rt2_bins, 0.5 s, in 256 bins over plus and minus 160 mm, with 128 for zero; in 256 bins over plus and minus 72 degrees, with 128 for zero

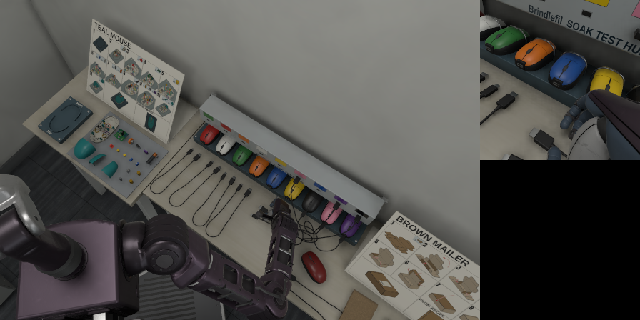R 260 -455 25, 18 37 -91, 77 -63 -11, 15, tips 14 20 91, 14 58 92, 5 36 63, -8 34 55, -18 33 50. Base. Camera -133 -266 1293, 43 -9 -90, -17 -99 2

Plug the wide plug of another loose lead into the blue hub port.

0 134 133 113 128 128 129 209 128 128 128 128 128 128 128 128 128 128 128 128 128 128 128 128 128 128
